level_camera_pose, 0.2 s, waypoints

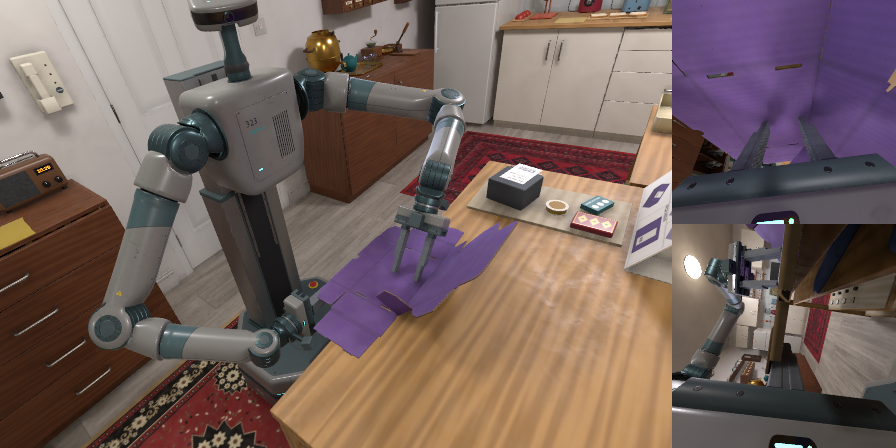R -92 703 704, 65 3 76, -2 100 -2, 0. L 97 669 686, -37 81 -45, 78 0 -63, 54. Base. Camera 1488, -8 58 81, 99 13 0
R477676426565503576498600498000 L524667422463581455578500437054 B500500500

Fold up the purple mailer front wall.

R477668426563519575488598486000 L524670422464582455578500437054
